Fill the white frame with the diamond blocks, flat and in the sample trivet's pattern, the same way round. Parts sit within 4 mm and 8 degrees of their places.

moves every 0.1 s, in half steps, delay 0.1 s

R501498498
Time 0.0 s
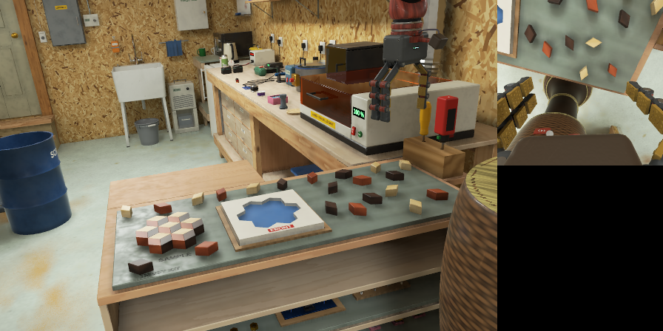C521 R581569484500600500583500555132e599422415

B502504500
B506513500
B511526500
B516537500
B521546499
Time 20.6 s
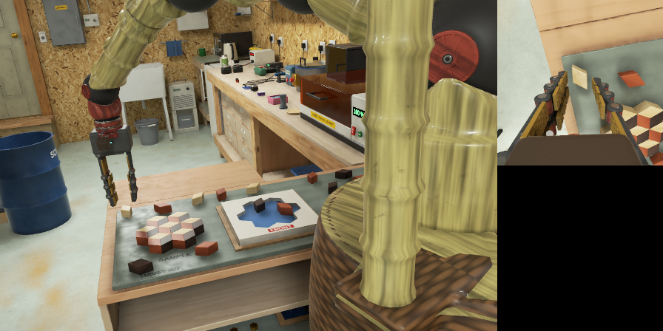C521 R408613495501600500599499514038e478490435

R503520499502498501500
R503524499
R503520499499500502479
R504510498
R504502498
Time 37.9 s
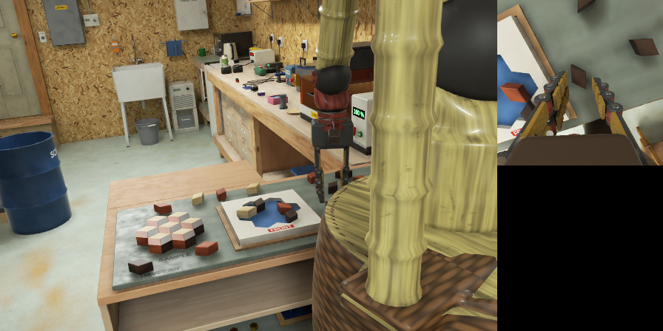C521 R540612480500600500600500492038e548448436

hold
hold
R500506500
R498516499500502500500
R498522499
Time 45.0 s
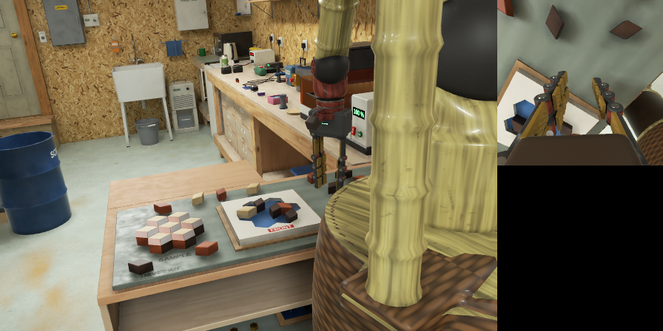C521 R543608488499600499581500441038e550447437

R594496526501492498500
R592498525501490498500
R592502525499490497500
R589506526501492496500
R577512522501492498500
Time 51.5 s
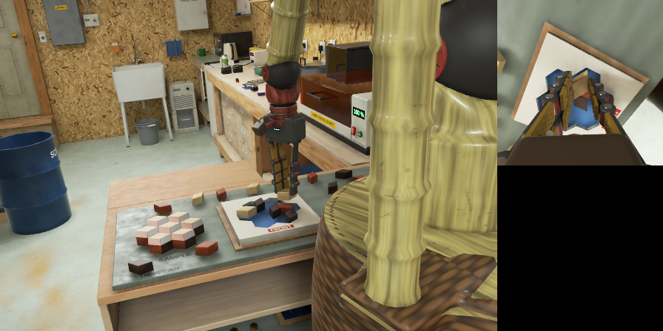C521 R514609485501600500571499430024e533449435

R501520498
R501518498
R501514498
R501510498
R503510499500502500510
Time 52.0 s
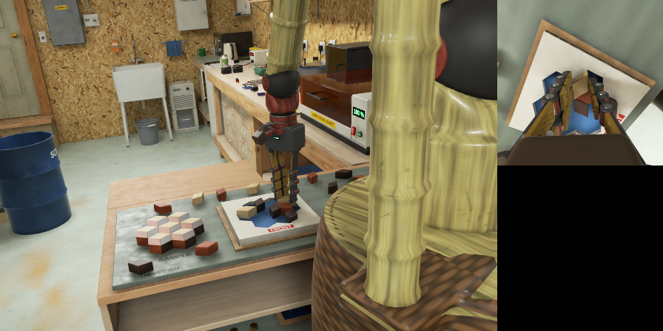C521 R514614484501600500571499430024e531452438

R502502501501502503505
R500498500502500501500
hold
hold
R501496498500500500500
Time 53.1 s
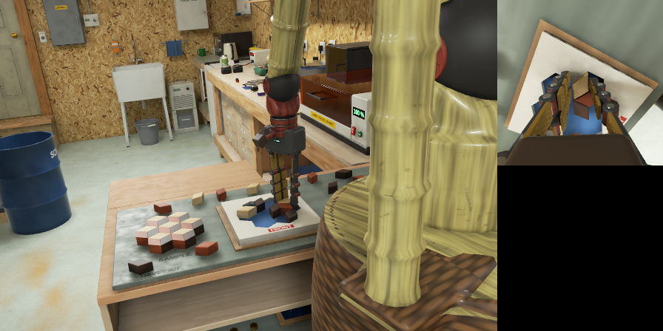C521 R514615485500600500571500429029e531453438

R504466498
R512464504500506500500
R523476509500510500508
R539482525500514500500
R556488534500518500500
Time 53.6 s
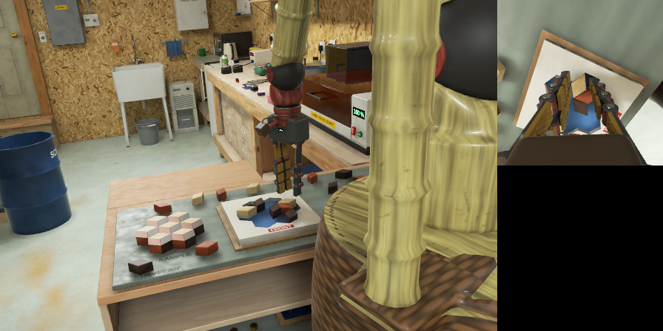C521 R516609486500600500568500427029e534449436

R574492544500520500500
R585494549500520500500
R590496553500520500500
R588498552498520499500
R587496553501520498500
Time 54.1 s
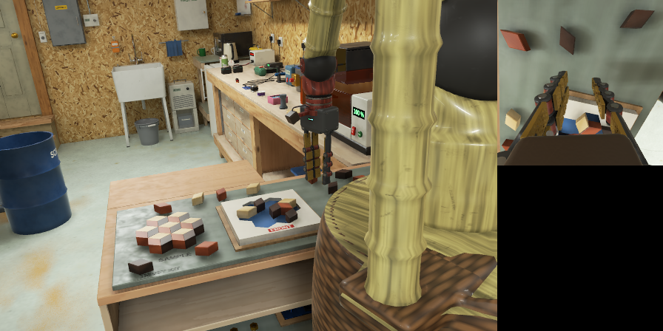C521 R538608500499600499552500415037e546451441

R588496552501520498500
R588502552501520498500
R587506550501520498500
R574512544501520498500
R559514534502520497500
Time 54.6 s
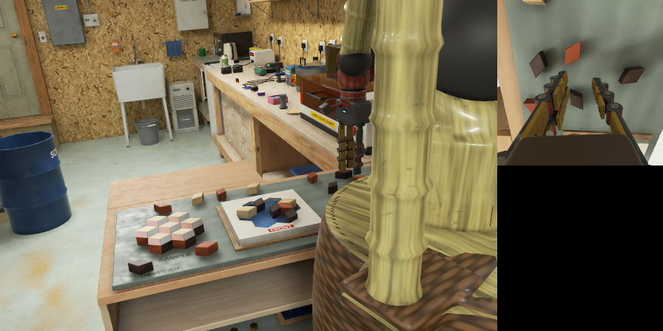C521 R562610515499600499535499406037e560457449

R540510523502516497500
R524506512501510498500
R508502503501506498500
R501498498
hold
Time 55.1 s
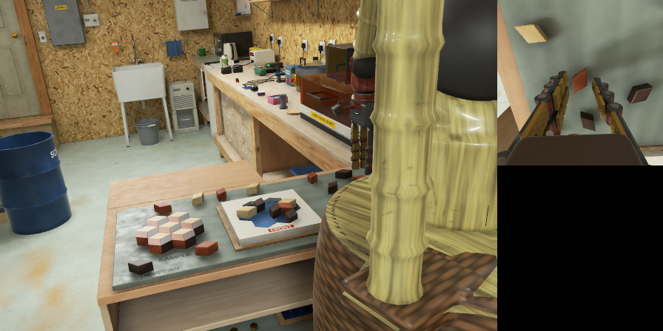C521 R570613521500600499524499403037e565462453

hold
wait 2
R498496496
R496496495
hold
hold
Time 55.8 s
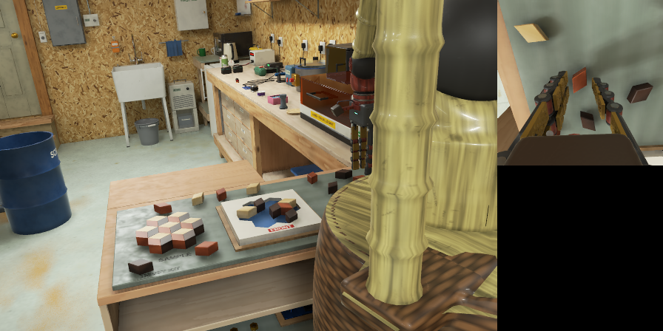C521 R570613520500600500524500403037e565462453

hold
R498506499500498500500
R498516499500496500500
R498522496500496500500
R499520497502498501479
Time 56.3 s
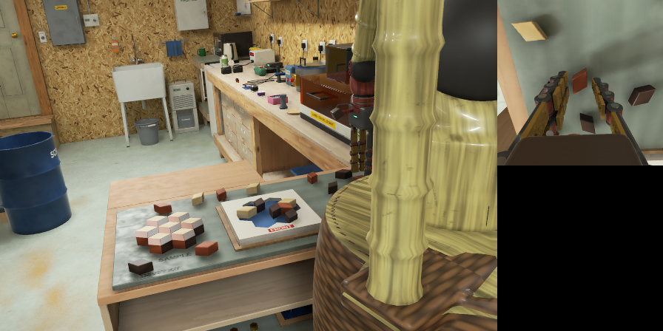C521 R569616520500600499526499403037e565464454

R498512499
R499504497
R499498497
hold
hold
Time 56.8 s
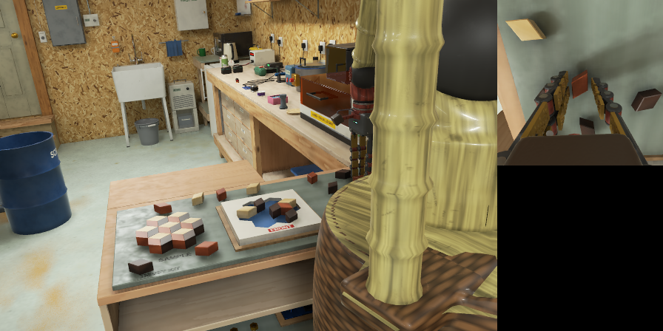C521 R569619520500600500526500404033e565466455

hold
hold
hold
R499478497
R498460496
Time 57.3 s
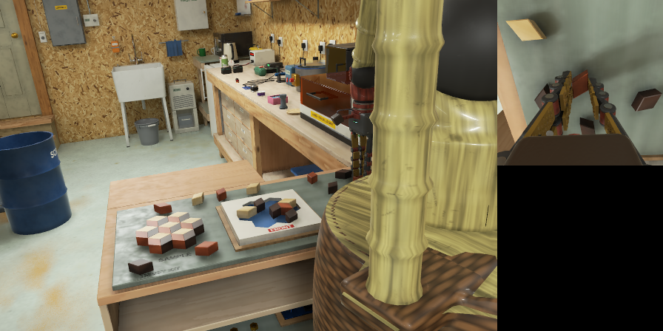C521 R569618520500600500526500404024e565466455

R490448493500504500500
R479450485498508499500
R462458478498512499500
R443470470500516500500
R426484463500518500500
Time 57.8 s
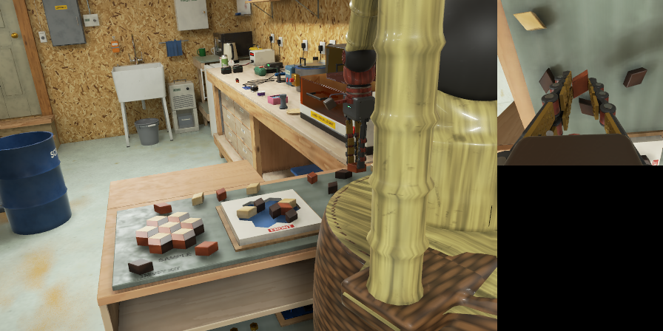C521 R563607517500600500519500402024e562457450

R416490456499516502500
R411494453499516502500
R411496453499516502500
R412498451499516502500
R413496454502518501500
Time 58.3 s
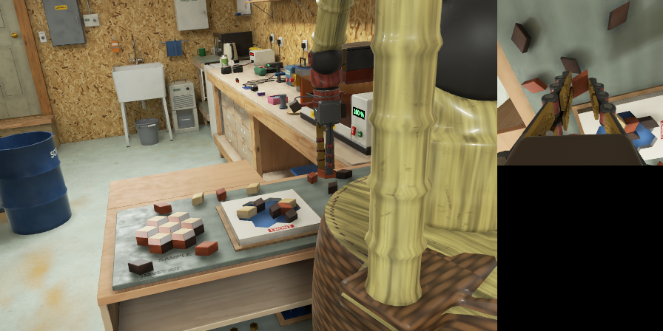C521 R540606505501600500503500400024e549452444

R410496454502518501500
R411498453499516502500
R411500453499516502500
R413502454499516502500
R425504460499516502500
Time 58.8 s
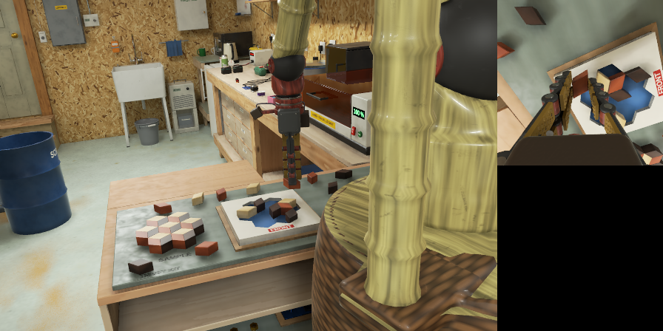C521 R515606493501600500487500401024e536449438

R440506468499516502500
R460504477501514503500
R478502487501510503500
R492500494
R499498497
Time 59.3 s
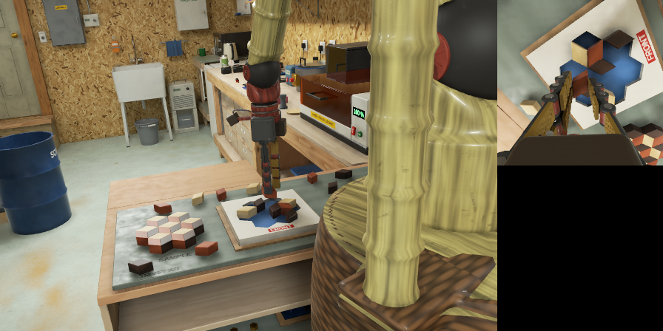C521 R503608487500600500475500403024e527450434

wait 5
R503498499
hold
hold
hold
R503502499
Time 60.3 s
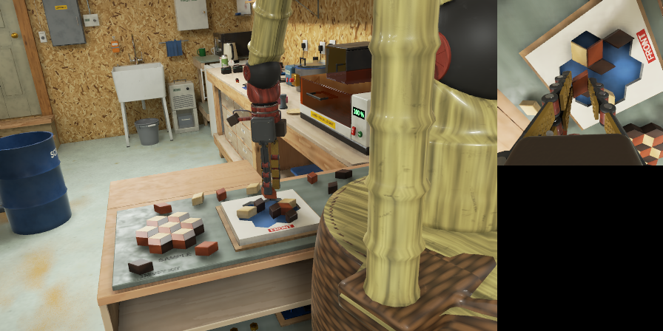C521 R503608487500600500475500403024e527450435

R503510499500502500500
R503518499
R503520499
R501520498
R499518497
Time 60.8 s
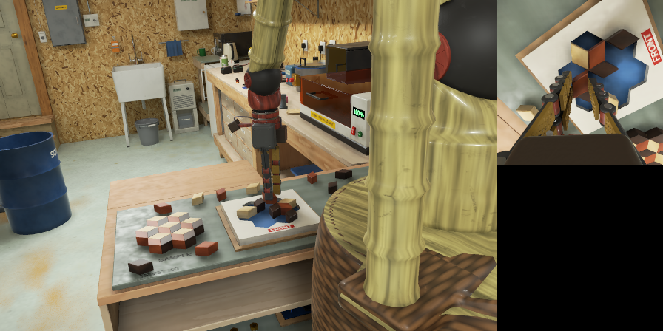C521 R503612487500600499474499403024e526453437

R499510497
R499504497500500500510
R499500497500500500505
R501498498
hold
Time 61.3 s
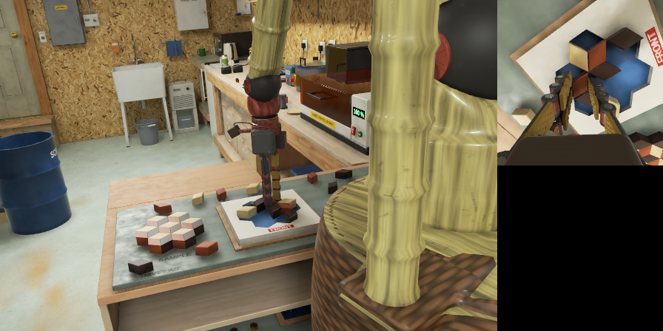C521 R503615487500600499474500403027e525455438

hold
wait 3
R501480498
R500466500500498500500
R499466509500492500500
R494476520500486500508
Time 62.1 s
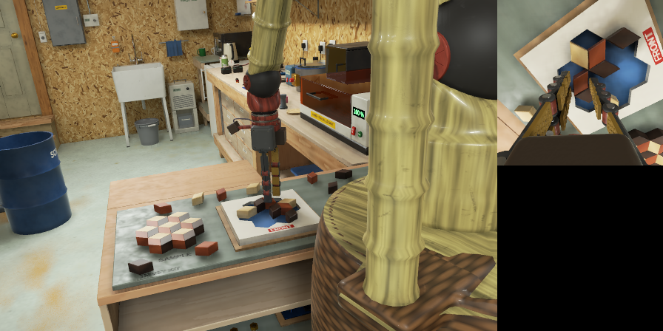C521 R503612487500600500475500403030e526453436

R485482543500480500500
R478488563500474500500
R472496583500472500500
R469506590500472500500
R472510585500472500500
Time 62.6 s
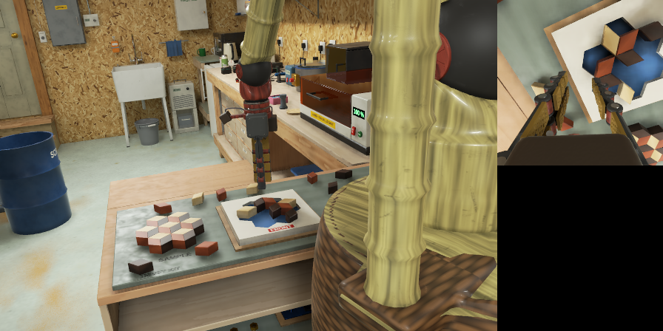C521 R498608501500600499495499400038e525456441

R476512569502472501500
R485510546503478502500
R493506524502484501500
R499500509
hold
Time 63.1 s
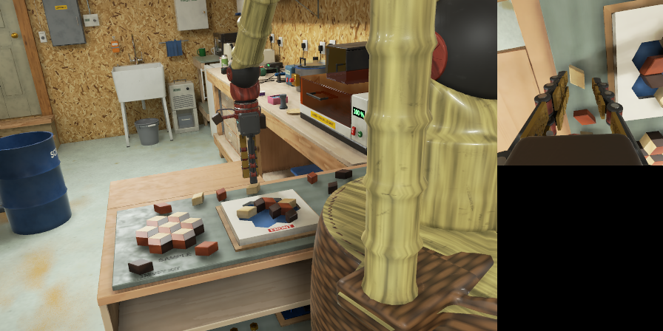C521 R492613518500600499517498402038e522467450

hold
Re492500511
hold
R498504499
R498512499502500501500
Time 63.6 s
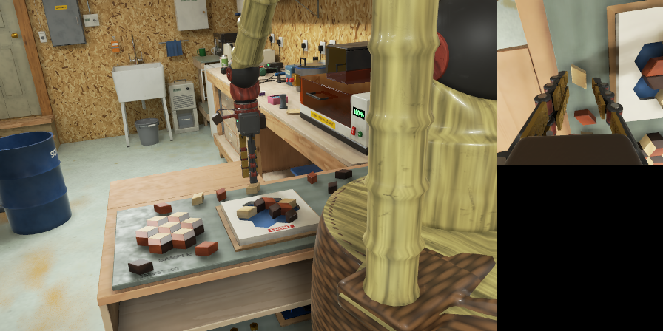C521 R491613518500600499518499402038e521467451

R499520497
R501522498
R501518498500500500479
R501508498
R501500498
